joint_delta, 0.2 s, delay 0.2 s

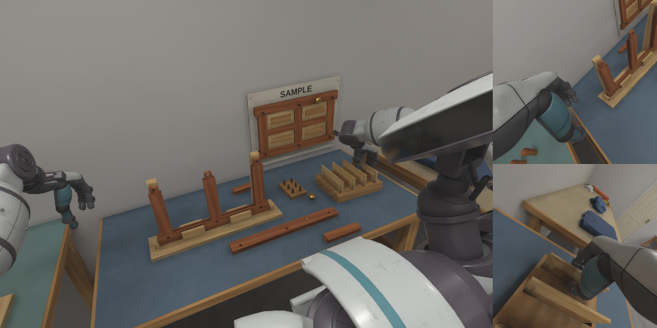R joints 123 49 -116 77 66 -89 123, 819 -521 874, -1 -1 -100, -2 -100 1, 21, tips 22 37 153, 34 79 154, 9 78 154. L joints 132 83 -90 89 98 -67 -12, 700 618 1135, 0 0 -100, -96 30 0, 61, tips 21 -17 153, 34 -99 155, 9 -99 154. Torso joints 429. Base. Camera -65 370 1610, 82 -28 -50, -37 -93 -9

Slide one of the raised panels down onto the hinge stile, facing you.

R500500500500500500500490t500504500i500494500m500493500 L500500500500500500500501t500500500i500500500m500500500 B500500500
